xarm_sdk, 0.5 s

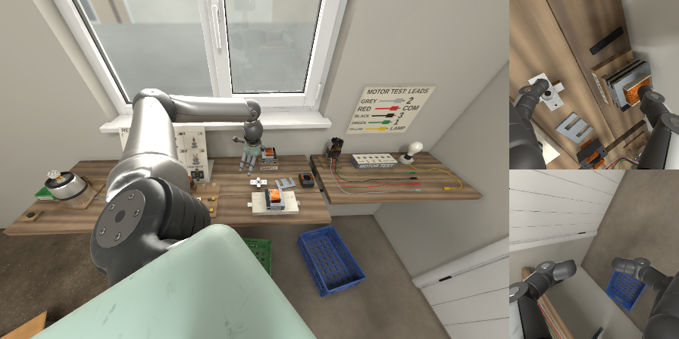R 514 -451 152, 58 -29 -76, -79 0 -61, 38, tips 0 -29 129, 23 103 129, 0 27 131, -23 103 129. L 515 594 147, 27 35 -90, 83 40 40, 108, tips 0 63 145, 23 -102 130, 0 -62 147, -23 -103 129. Base. Head 52 43. Camera 105 65 687, 45 57 -69, 78 -62 0
right.set_servo_cartesian([514.0, -451.4, 151.8, -141.5, -13.0, -100.5])
right.set_gripper_position(255)
right.move_thumb(0.0, -28.8, 128.7)
right.move_index(23.0, 102.9, 128.7)
right.move_middle(0.0, 26.8, 131.1)
right.move_ring(-23.0, 102.6, 129.2)
left.set_servo_cartesian([514.6, 594.2, 147.0, 155.8, -10.3, 120.2])
left.set_gripper_position(728)
left.move_thumb(0.0, 63.4, 145.3)
left.move_index(23.0, -102.0, 129.5)
left.move_middle(0.0, -62.3, 146.9)
left.move_ring(-23.0, -102.7, 128.9)
base.move(0.0, 0.0, 0.0)
head.move(51.6, 43.4)

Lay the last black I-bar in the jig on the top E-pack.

right.set_servo_cartesian([514.3, -451.4, 151.5, -141.5, -13.0, -100.5])
right.set_gripper_position(256)
right.move_thumb(0.0, -28.5, 128.8)
right.move_index(23.0, 102.4, 129.0)
right.move_middle(0.0, 26.7, 131.2)
right.move_ring(-23.0, 102.7, 129.3)
left.set_servo_cartesian([522.0, 660.5, 88.2, 174.6, -20.9, 92.6])
left.set_gripper_position(759)
left.move_thumb(0.0, 65.7, 145.3)
left.move_index(23.0, -101.6, 129.9)
left.move_middle(0.0, -63.5, 146.9)
left.move_ring(-23.0, -102.8, 128.8)
base.move(-0.1, 0.1, 0.0)
